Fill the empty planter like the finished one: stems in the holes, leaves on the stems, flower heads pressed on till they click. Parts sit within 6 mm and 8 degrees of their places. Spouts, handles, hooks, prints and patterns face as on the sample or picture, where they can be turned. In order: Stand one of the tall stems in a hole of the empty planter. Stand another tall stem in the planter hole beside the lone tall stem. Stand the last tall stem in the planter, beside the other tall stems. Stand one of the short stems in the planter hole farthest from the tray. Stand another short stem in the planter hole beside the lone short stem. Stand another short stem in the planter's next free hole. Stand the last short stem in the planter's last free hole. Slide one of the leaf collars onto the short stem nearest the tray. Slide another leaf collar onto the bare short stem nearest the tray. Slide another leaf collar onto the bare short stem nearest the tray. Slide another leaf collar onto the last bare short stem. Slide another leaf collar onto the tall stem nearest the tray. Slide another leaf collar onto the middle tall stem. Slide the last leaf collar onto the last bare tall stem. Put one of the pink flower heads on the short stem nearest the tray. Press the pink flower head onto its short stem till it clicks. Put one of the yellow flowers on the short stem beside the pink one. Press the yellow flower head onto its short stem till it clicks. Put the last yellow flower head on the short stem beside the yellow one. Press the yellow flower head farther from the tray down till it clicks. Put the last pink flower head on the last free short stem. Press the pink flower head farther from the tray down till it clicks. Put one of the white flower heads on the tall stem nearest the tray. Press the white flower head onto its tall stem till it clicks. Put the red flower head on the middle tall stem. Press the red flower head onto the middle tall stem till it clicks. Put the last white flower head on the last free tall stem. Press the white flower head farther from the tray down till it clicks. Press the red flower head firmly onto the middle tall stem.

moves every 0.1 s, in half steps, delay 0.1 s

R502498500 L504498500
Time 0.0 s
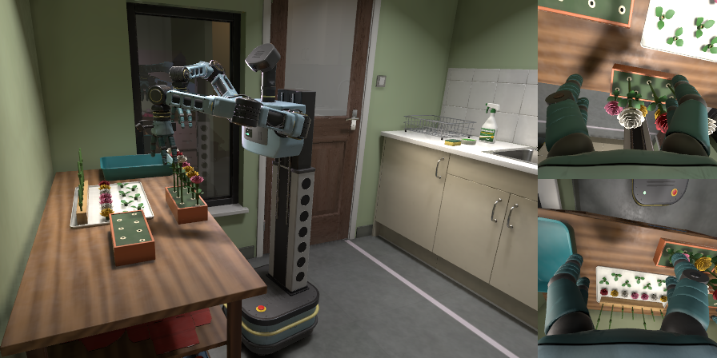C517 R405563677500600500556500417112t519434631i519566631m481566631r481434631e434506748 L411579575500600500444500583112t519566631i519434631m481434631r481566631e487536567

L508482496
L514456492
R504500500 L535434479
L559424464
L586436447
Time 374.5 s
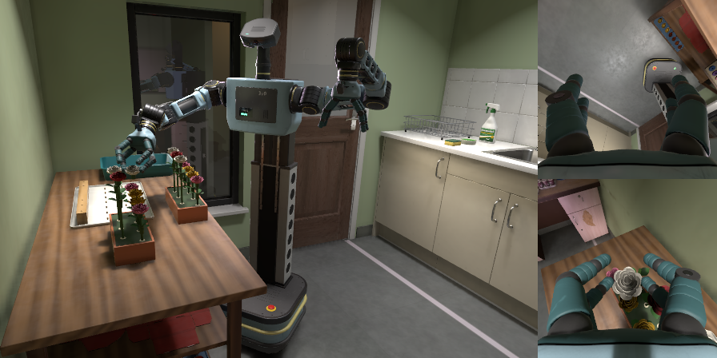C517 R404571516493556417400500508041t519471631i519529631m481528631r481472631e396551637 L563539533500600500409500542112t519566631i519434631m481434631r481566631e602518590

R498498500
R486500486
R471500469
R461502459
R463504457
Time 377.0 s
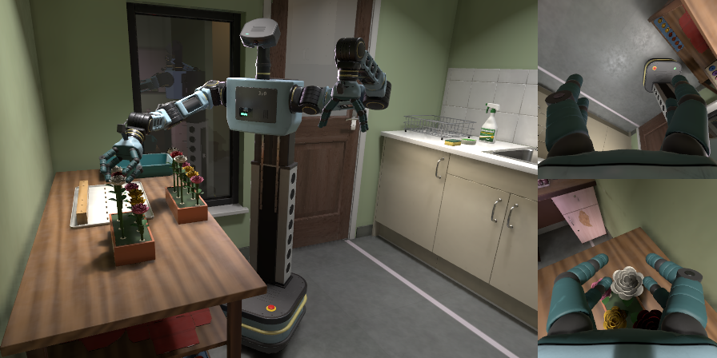C517 R396577507493556417400500508050t519467631i519533631m481531631r481469631e404549629 L563539533500600500409500542112t519566631i519434631m481434631r481566631e603518590

Rt500499500m500499499r500501499
Rm500500499r500501500
Rr500500501
Rm500501500r500499500
Rr500499500
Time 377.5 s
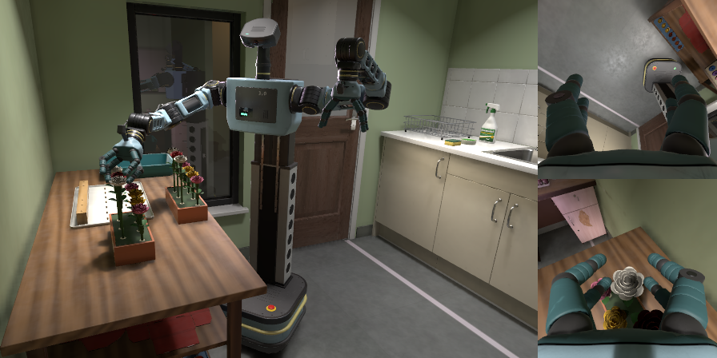C517 R396577507493556417400500508053t519465631i519534631m481532630r481469630e404549629 L563539533500600500409500542112t519566631i519434631m481434631r481566631e603518590

Rm500502501r500498500
Rm500502501r500497501
Rm500502501
hold
R500498506m500501500
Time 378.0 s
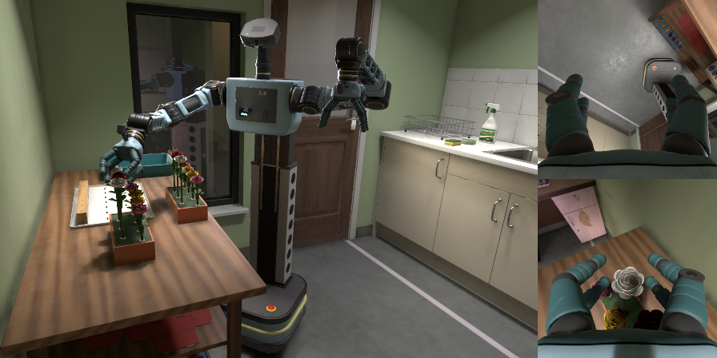C517 R396577507493556417400500508053t519465631i519534631m481534631r481466631e404549629 L563539533500600500409500542112t519566631i519434631m481434631r481566631e603518590

hold
hold
hold
hold
hold
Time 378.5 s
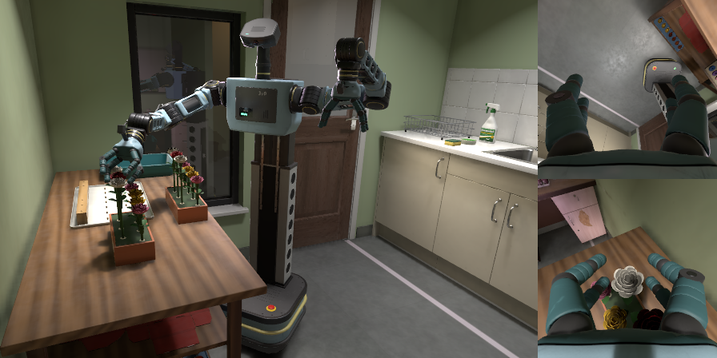C517 R396577507493556417400500508053t519465631i519534631m481535631r481465631e404549629 L563539533500600500409500542112t519566631i519434631m481434631r481566631e603518590

hold
hold
R500490502
R500480502
R498468502
R498466504
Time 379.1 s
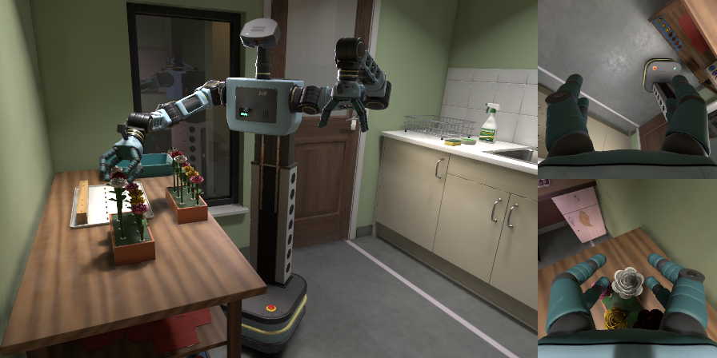C517 R396576507493556417400500508053t519465631i519534631m481535631r481465631e404549629 L563539533500600500409500542112t519566631i519434631m481434631r481566631e603518590

R498472504
hold
hold
hold
Rt500506500i500494500m500494500r500506500
Rt500512500i500488500m500488500r500512500
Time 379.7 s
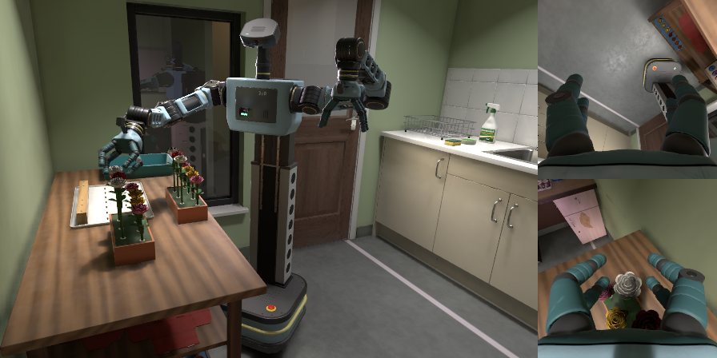C517 R396571507493556417400500508053t519465631i519534631m481535631r481465631e403547629 L563539533500600500409500542112t519566631i519434631m481434631r481566631e603518590

Rt500512500i500488500m500488500r500512500
Rt500512500i500487500m500488500r500512500
Rt500504499i500493498m500494498r500507498
Rt500514495i500478492m500478492r500523492
Rt500504499i500494498m500494498r500506498
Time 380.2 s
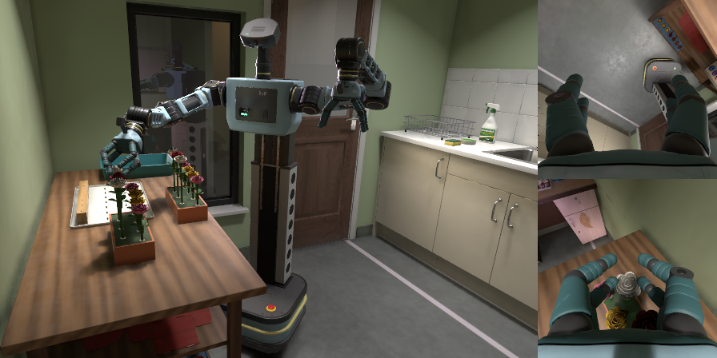C517 R396571507493556417400500508024t519480631i519520631m481521631r481479631e403547629 L563539533500600500409500542112t519566631i519434631m481434631r481566631e603518590

Rt500514495i500480492m500479492r500520492
Rt500496503i500507504m500506504r500493504
Rt500504499i500493498m500493498r500507498
Rt500493504i500512505m500510505r500490505
Rm500508503r500493503
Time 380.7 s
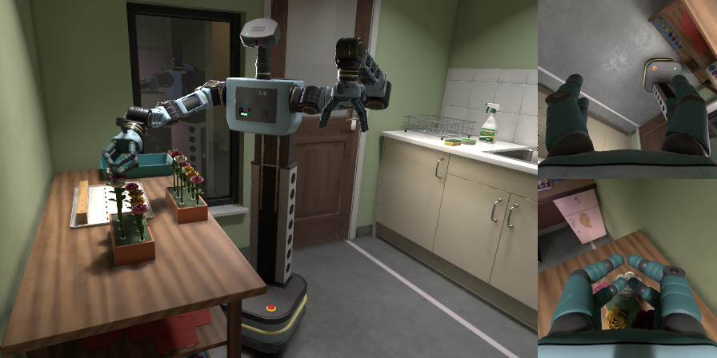C517 R396572507493556417400500508005t519487629i519509628m481509628r481490628e403547629 L563539533500600500409500542112t519566631i519434631m481434631r481566631e603518590

Rt500495502r500491503
hold
hold
hold
R498510504
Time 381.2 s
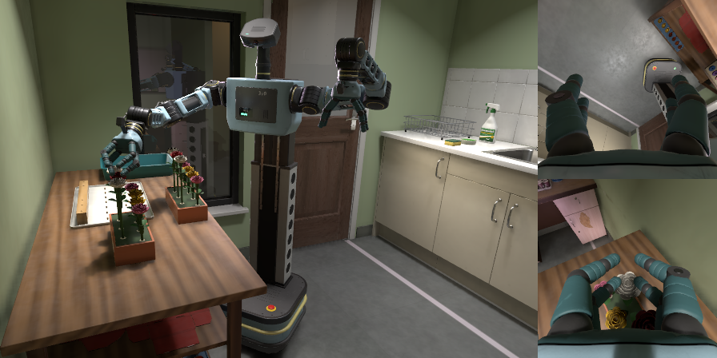C517 R396572507493556417400500508018t519483631i519517631m481517631r481483631e403547629 L563539533500600500409500542112t519566631i519434631m481434631r481566631e603518590

R498518506
R498522506
R500518504
R500514504
R500516504
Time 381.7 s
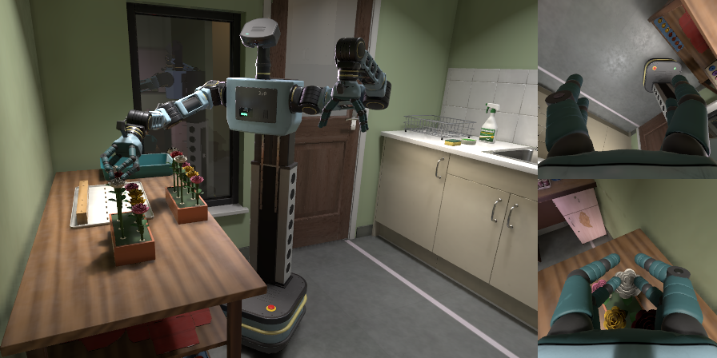C517 R396575507493556417400500508018t519483631i519517631m481517631r481483631e403549629 L563539534500600500409500542112t519566631i519434631m481434631r481566631e603518590

hold
hold
R496508502
R496502502m500499500r500501500
R496498502
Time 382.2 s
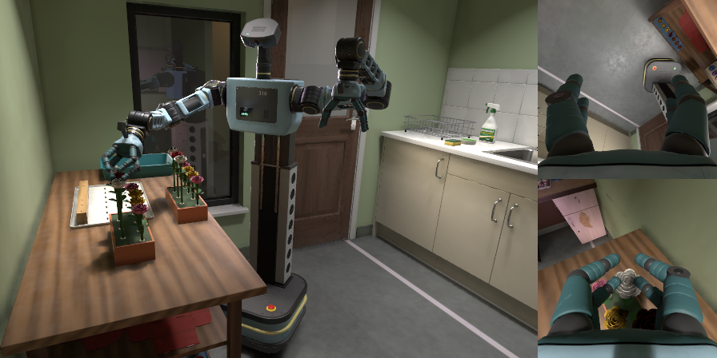C517 R396575507493555417400499508018t519483631i519517631m481517631r481482631e404549629 L563539534500600500409500542112t519566631i519434631m481434631r481566631e602518589

R498492504
R500488504
R500484506
hold
hold
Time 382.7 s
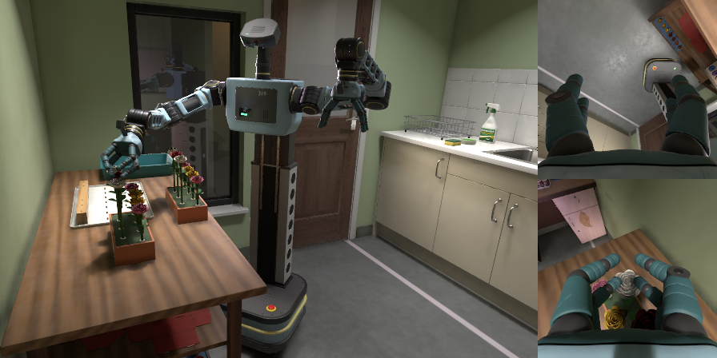C517 R396573507493556417400500508018t519483631i519517631m481517631r481483631e403548629 L563539533500600500409500542112t519566631i519434631m481434631r481566631e602518590

R500496504
hold
hold
hold
hold
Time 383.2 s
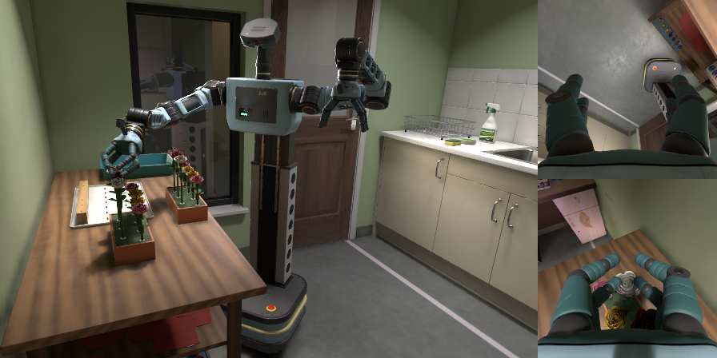C517 R396573507493556417400500508018t519483631i519517631m481517631r481483631e403548629 L563539533500600500409500542112t519566631i519434631m481434631r481566631e603518590

hold
R498488504e498488496
R498476508
R497462524
R495460548t500494500i500506500m500506500r500494500
R492462578500498500500t500482500i500517500m500518500r500482500
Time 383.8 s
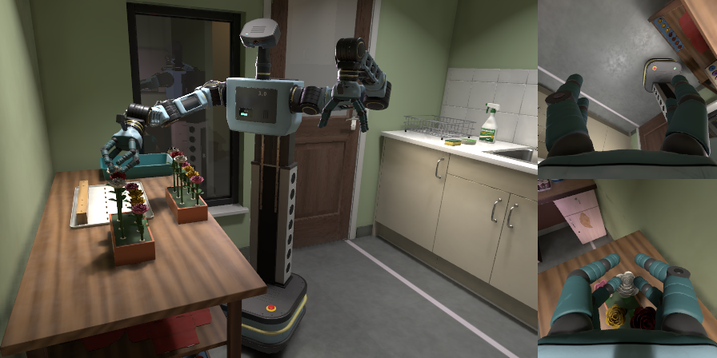C517 R395569509493556417400500509018t519483631i519517631m481517631r481483631e401547630 L563539533500600500409500542112t519566631i519434631m481434631r481566631e602518590

R487468604500496500500t500475500i500525500m500526500r500474500
R484474620r500479500
R482480624500494498500e433508606
R482482624500494498500e439496610
R480484623502494498500
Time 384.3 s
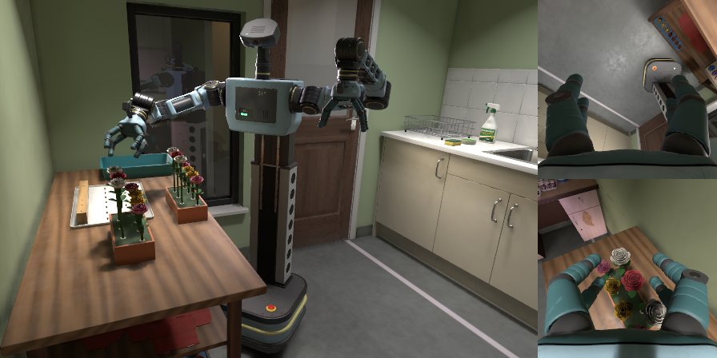C517 R392562531494555417400500506067t519458631i519541631m481542631r481459631e387550648 L563539534500600500409500542112t519566631i519434631m481434631r481566631e602518590

R480484623502494500500
R480482623502494500500
R480482617500494500500
R483484610
R485488590502496498500
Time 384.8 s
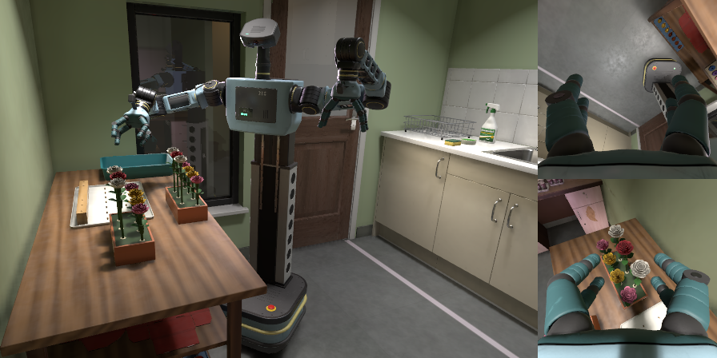C517 R388559557497555417400499503069t519457631i519543631m481543631r481458631e377546674 L563539534500600500409500542112t519566631i519434631m481434631r481566631e602518590

R490492566
R495496538
hold
R500500506500500500500
hold
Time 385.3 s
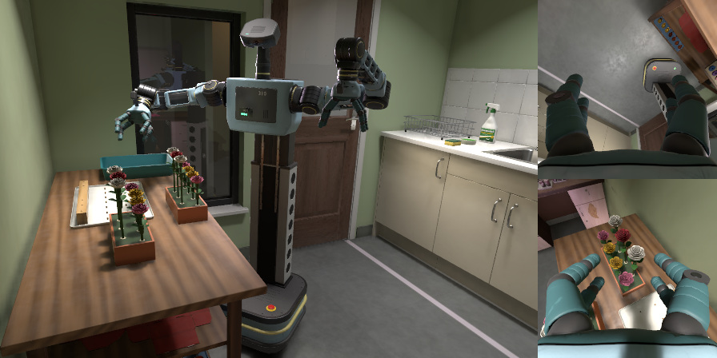C517 R386558567499556417400500502069t519457631i519543631m481543631r481457631e375541687 L563539534500600500409500542112t519566631i519434631m481434631r481566631e602518589

hold
R501502470
R504506434500498500500t500505500i500495500m500495500r500505500
R507514396500494500500
R508518378500492500500t500505500m500495500e522534377
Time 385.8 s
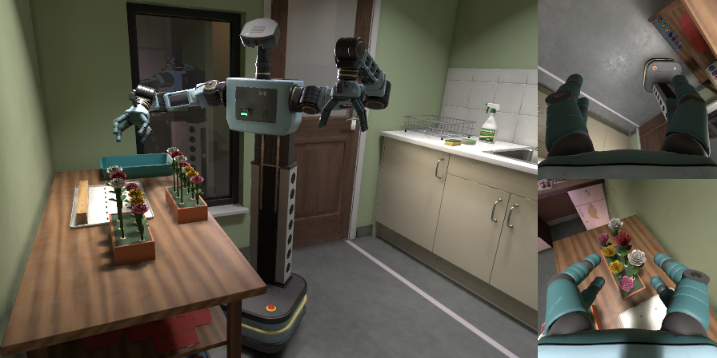C517 R387558561499556417400500501065t519460631i519541631m481541631r481459631e375543682 L563538534500600500409500542112t519566631i519434631m481434631r481566631e602518590

R510520370498492500500t500505500i500495500m500495500r500505500
R510520372498492502500t500501500i500499500m500499500r500501500
R510526378498492502500t500509499i500486498m500486498r500514498
R509534388498494502500t500502500i500497500m500497500r500503500
R507542416498496500500t500511498i500485497m500484497r500515497
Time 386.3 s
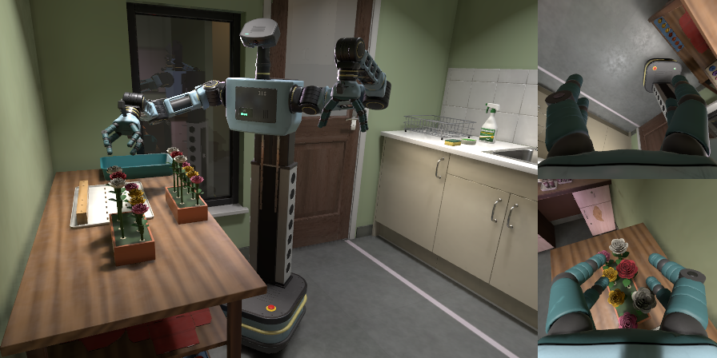C517 R389563533505556418400500494049t519467631i519532631m481533631r481468631e382549656 L563539533500600500409500542112t519566631i519434631m481434631r481566631e602518590

R504542448t500498500i500503500m500503500r500497500
R501528478m500504501
R500514494i500507501r500493501
hold
hold
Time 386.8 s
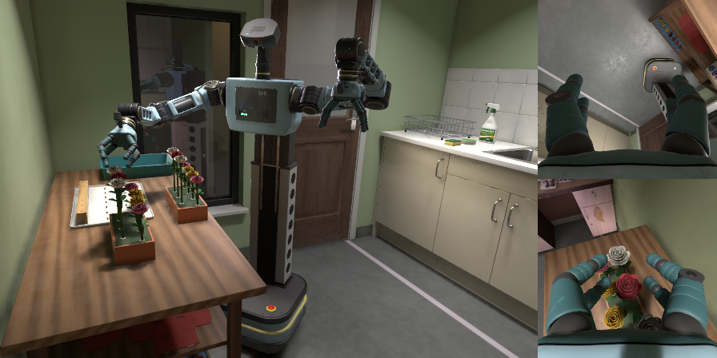C517 R390570523506556417400501493050t519467631i519533631m481533631r481467631e389551645 L563539533500600500409500542112t519566631i519434631m481434631r481566631e603518590

hold
hold
hold
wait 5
R498514504
R498530504
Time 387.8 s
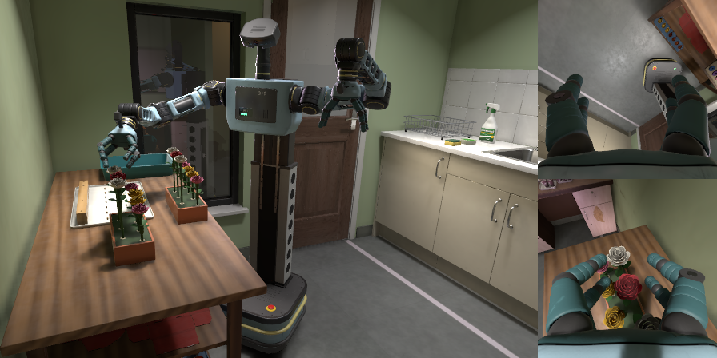C517 R390570523506556417400500493051t519467631i519534631m481534631r481467631e389551645 L563539533500600500409500542112t519566631i519434631m481434631r481566631e602518590

R498544502
R498544502
R498530502
hold
hold
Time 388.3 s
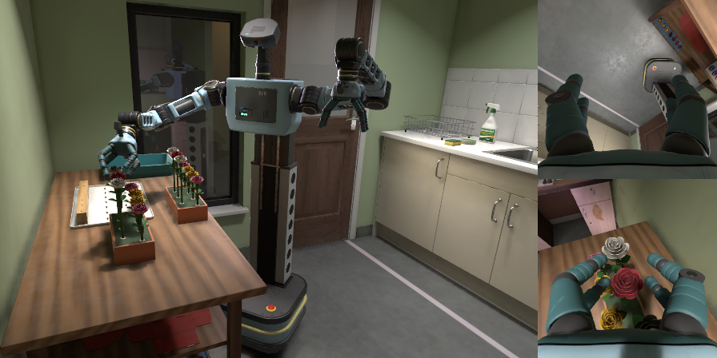C517 R389578523506556417400500493051t519467631i519534631m481534631r481467631e390554645 L563539533500600500409500542112t519566631i519434631m481434631r481566631e602518590

Rt500505500i500495500m500495499r500505500
hold
Rm500495500
Rt500501500m500497500
Ri500498500m500496500r500503500
